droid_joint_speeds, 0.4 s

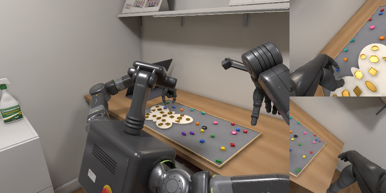R joints 150 60 -67 110 -81 112 -128, 435 -275 246, 0 0 -100, 100 0 0, 96, tips 15 -12 123, 21 106 124, 4 106 125, -13 107 122, -28 104 102. L joints 128 63 -85 96 89 -73 17, 614 313 69, 0 0 -100, -95 30 0, 22, tips 15 -21 125, 15 -73 126, 6 -43 74, -9 -40 66, -21 -39 59. Torso joints 71. Base. Camera -215 -515 561, 57 73 -36, 77 -63 -6

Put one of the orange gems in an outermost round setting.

[0.01, 0.00, 0.00, 0.00, 0.00, 0.01, 0.00, 0.00, 0.000, 0.000, 0.000, 0.000, 0.000, 0.000, 0.000, 0.000, 0.000, 0.000, 0.000, 0.000, 0.000, 0.000, 0.000, -0.14, -0.39, 0.00, -0.31, -0.06, 0.13, -0.03, 0.77, 0.000, 0.000, 0.000, -0.002, 0.000, -0.002, 0.000, 0.000, 0.000, 0.000, 0.000, 0.000, 0.000, 0.000, 0.000, 0.000, 0.000, 0.000, 0.000]
